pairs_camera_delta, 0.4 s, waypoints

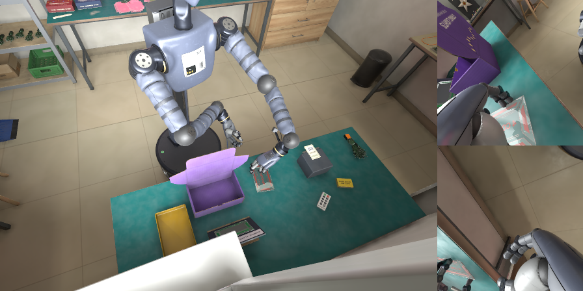R 116 -21 1206, 73 60 -33, -6 54 84, 29, tips 15 25 124, 24 69 125, 6 69 125, -10 40 66, -22 39 60. L 212 116 1120, -4 63 77, 94 -24 25, 80, tips 15 1 124, 24 -94 125, 6 -94 125, -10 -40 66, -21 -39 60. Base. Camera 1784, 6 -54 -84

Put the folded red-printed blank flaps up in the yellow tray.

R: position x=+0 y=+1 z=+0 thumb thumb_x=+0 thumb_y=+0 thumb_z=-1 index index_x=+0 index_y=+1 index_z=+0 middle middle_x=+0 middle_y=-1 middle_z=+0 ring ring_x=+0 ring_y=+0 ring_z=+1 little little_x=+0 little_y=+0 little_z=-1 | L: position x=+0 y=+1 z=+2 rotation rx=+0.0 ry=+0.0 rz=+0.1 grip=-16 thumb thumb_x=+1 thumb_y=-10 thumb_z=+1 index index_x=-1 index_y=+1 index_z=+0 middle middle_x=+0 middle_y=+4 middle_z=+0 ring ring_x=+0 ring_y=+0 ring_z=-4 little little_x=+1 little_y=+0 little_z=-3 | base forward=+0 left=+0 turn_left=+0.1
